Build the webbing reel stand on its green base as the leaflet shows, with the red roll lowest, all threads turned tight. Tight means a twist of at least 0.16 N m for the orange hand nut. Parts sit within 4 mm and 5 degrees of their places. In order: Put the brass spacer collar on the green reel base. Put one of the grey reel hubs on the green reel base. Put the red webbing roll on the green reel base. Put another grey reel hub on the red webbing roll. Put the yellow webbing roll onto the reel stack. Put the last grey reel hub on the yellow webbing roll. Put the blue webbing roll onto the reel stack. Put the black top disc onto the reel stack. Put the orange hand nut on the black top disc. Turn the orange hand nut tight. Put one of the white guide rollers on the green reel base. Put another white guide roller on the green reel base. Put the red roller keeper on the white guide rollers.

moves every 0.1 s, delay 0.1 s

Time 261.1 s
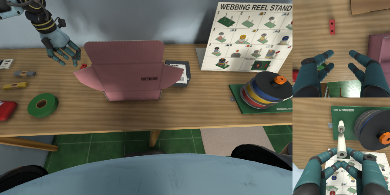C560 R662581329498597526400500494014t518486631i519517631m481505628r481494628e626545250 L418592350500600499600500491036t518526631i519474631m481474631r481526631e393527277

R499539498 L480530547
R499538497 L481532544
R499533497 L486533532
R499525498t500513495i500478490m500488494r500511494 L491531519
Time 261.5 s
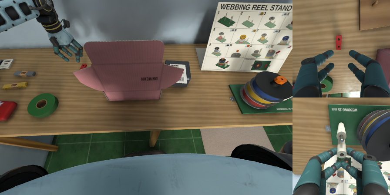C560 R662594329498597526400500494014t518486631i519516631m481505628r481494628e626544247 L412602366501600499600499490036t518526631i519474631m481474631r481526631e403535289

R498514498t500504498i500492497m500496498r500504498 L495522507
R498506498t500499500i500501500m500501500r500499500
Rt500497500i500503500m500503500r500497500
Rt500496500i500505500m500505500r500495500 L499501499
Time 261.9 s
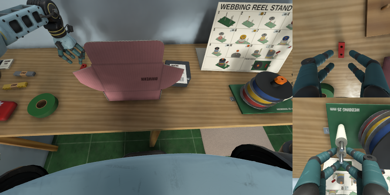C560 R662599328498597526400500494018t518484632i519518631m481506628r481493628e626544246 L411609369500600500600500490036t518526631i519474631m481474631r481526631e408542293

Rt500491499i500510499m500513501r500488501
Ri500507500m500514502r500487502
Rt500496499i500502500m500512502r500489502
Rr500493502
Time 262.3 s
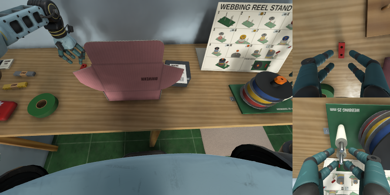C560 R662599328498597526400500494034t518476631i519525631m481518630r481482629e626544246 L411609369500600500600500490036t518526631i519474631m481474631r481526631e409542293

Rm500504501
hold
hold
R499486497 L500511499500501500500
R497473498 L500522499500502500500
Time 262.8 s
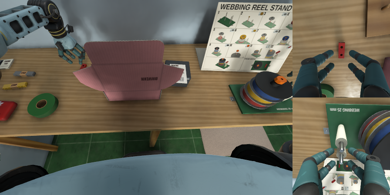C560 R662599328498597526400500494032t518476631i519524631m481523631r481477631e626544246 L411609369500600500600500490036t518526631i519474631m481474631r481526631e409542293

R491466512 L500531499
R483466530 L499532499501502500500
R475470544 L500529499
R468474549 L500523499t500494500i500506500m500506500r500494500
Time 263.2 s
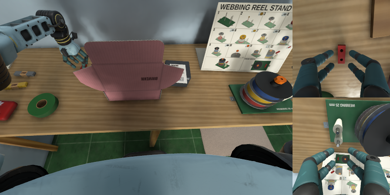C560 R659589334498597526400500494032t518476631i519524631m481523631r481477631e626545250 L411619370500600500599500488036t518526631i519474631m481474631r481526631e410547295

R460475546 L500514499t500488500i500512500m500512500r500488500
R454476539 Lm500512500r500488500
R454479530 Lt500498499i500504499m500504499r500496499
R460483522 Lt500494497i500511496m500511496r500489496
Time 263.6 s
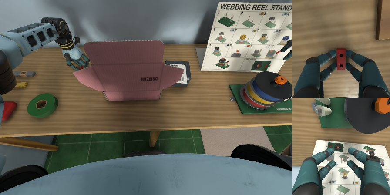C560 R646581348498597525400499494032t518476631i519524631m481523631r481477631e623551264 L411623369500600500599500487019t518517631i519482631m481482631r481518631e410549294

R473490513 Lt500488494i500520491m500519491r500481491
R486495506500500500500 Lt500485494i500523489m500523489r500477489
Li500522490m500522490
Lr500478490
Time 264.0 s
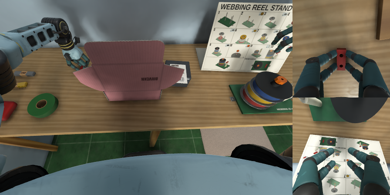C560 R638578353499597525400500494032t518476631i519524631m481523631r481477631e621552270 L411624369500600500599500487016t518516630i519484630m481484630r481516630e410549294

hold
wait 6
L500484498500499500500
L503469497500498500500
L513452495500497500500e496470496
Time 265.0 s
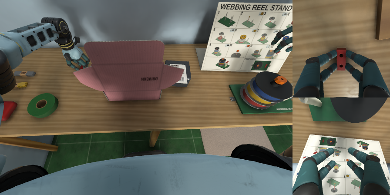C560 R638578353498597525400500494032t518476631i519524631m481523631r481477631e621553270 L411623369500600500599500487016t518516630i519484630m481484630r481516630e410549294

Re500498502 L525444491500497500500
L535441488499496500500
L541441486499496500500
L543442486499496500500
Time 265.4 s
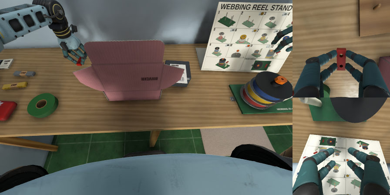C560 R638578353498597525400500494032t518476631i519524631m481523631r481477631e621552270 L418606368500600501600500491016t518516630i519484630m481484630r481516630e408538292

L544442486499496500500
L544442486499496499500
L544442486500496499500
L544442486500496499500
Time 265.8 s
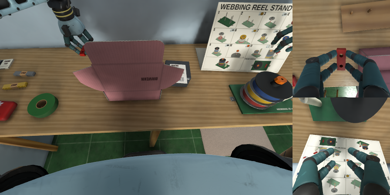C560 R638578353498597525400500494032t518476631i519524631m481523631r481477631e621552270 L432587363499600500600501496016t518516630i519484630m481484630r481516630e409527290

L544443486500496500500
L544443486499496500500
L544444486499496500500e532477500
L539450488499497499500e532480500
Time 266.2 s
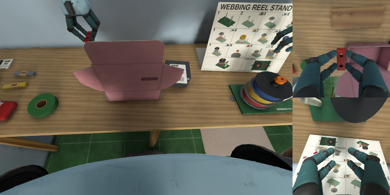C560 R638578353498597525400500494032t518476631i519524631m481523631r481477631e621552270 L447568359499600500600501500016t518516630i519484630m481484630r481516630e415519289

L531459489500497499500
L519473493
L509487495500499500500
L502495498
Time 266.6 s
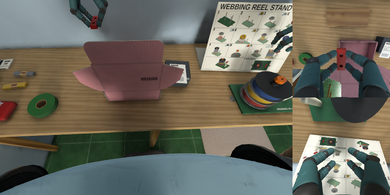C560 R638578353498597525400500494032t518476631i519524631m481523631r481477631e621552270 L458554356500600500600500504016t518516630i519484630m481484630r481516630e423512288

hold
hold
hold
L499500498 B500499500
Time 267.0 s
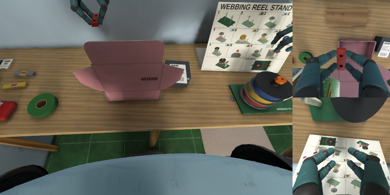C560 R638578353498597525400500494032t518476631i519524631m481523631r481477631e621552270 L459552356500600500600500504016t518516630i519484630m481484630r481516630e425512288

B499496500
B498491500
B497486500
B496482500
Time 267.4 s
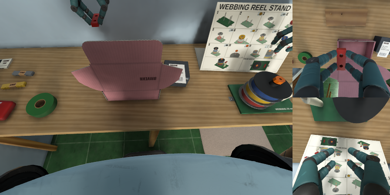C560 R638578353499597525400500494032t518476631i519524631m481523631r481477631e621552270 L459553356500600500600500504016t518516630i519484630m481484630r481516630e425512288

B494478500
B493473500
B492469500
B492465500
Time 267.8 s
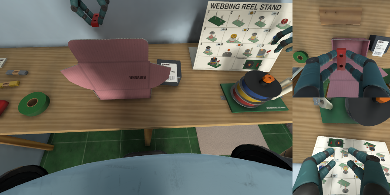C560 R638578353498597525400500494032t518476631i519524631m481523631r481477631e620552270 L459553356500600500600500504016t518516630i519484630m481484630r481516630e424512289

B491461500
B490457500
B489453500
Lt500487496m500522490 B488450500
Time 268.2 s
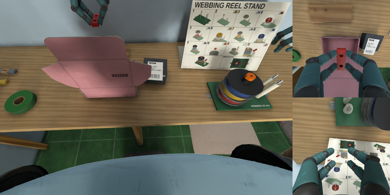C560 R638578353498597525400500494032t518476631i519524631m481523631r481477631e619552270 L459553356500600500600500504016t518516630i519484630m481484630r481516630e423512289

B487448500
B486445500
B486442500
B486440500
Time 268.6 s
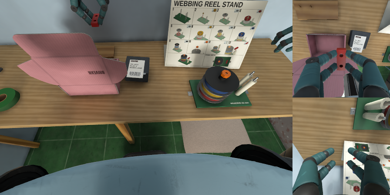C560 R638578353498597525400500494032t518476631i519524631m481523631r481477631e618552270 L459553356500600500600500504016t518516630i519484630m481484630r481516630e422512289

B485438500
B484436500
B484435500
B484435500
